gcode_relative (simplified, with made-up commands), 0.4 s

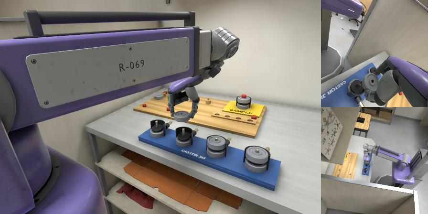R 500 -24 113, 0 0 -100, -32 95 0, 22, tips 15 16 122, 15 73 123, 7 33 70, -8 29 64, -17 31 57. Base. Camera 28 -292 365, 75 54 -39, 57 -82 -7

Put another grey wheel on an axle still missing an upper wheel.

G91 G1 X-12.2 Y-10.2 Z-15.1 A0.0 B0.0 C0.0 S6.8
